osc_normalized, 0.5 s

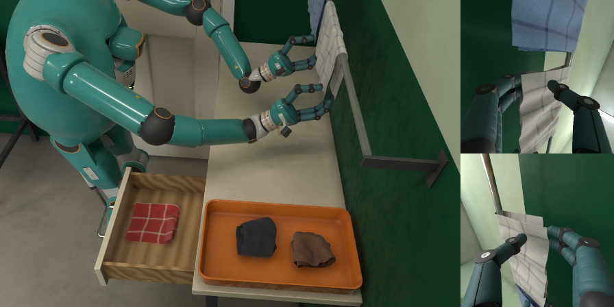R 724 -205 1122, 77 2 64, 63 3 -77, 32, tips 0 -25 145, 12 24 146, -12 24 146. L 713 11 1138, 77 3 64, -64 0 77, 32, tips 0 25 146, 12 -24 146, -12 -24 147. Base. Camera 524 -1055 1760, -3 69 -72, 100 8 4

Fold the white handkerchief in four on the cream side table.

[-0.001, 0.000, 0.009, 0.000, 0.000, 0.000, 0.64, 0.000, 0.032, 0.000, 0.000, -0.026, 0.000, 0.000, -0.032, 0.000, 0.000, 0.001, 0.003, 0.000, 0.000, 0.000, 0.65, 0.000, -0.027, 0.001, 0.000, 0.020, 0.001, 0.000, 0.032, 0.000, 0.000, 0.000, 0.000]
